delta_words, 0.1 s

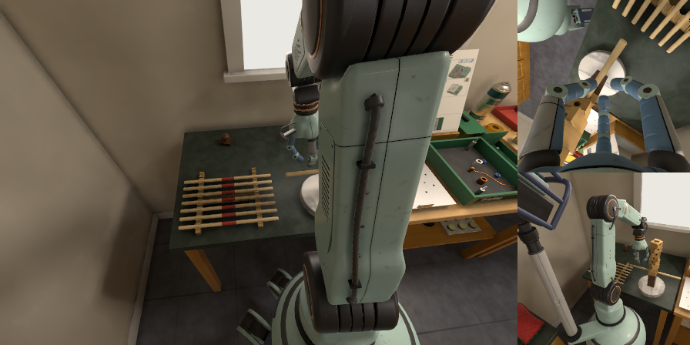R 143 479 437, 17 96 -21, -12 23 97, 24, tips 0 -20 146, 17 10 146, -17 10 146. Base. Head -52 51. Camera 682, 0 78 63, 100 0 0

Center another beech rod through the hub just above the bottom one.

R left 43 up 2 away 9 tipaway 1 open 1t500499500i500500500m500500500 B500500500
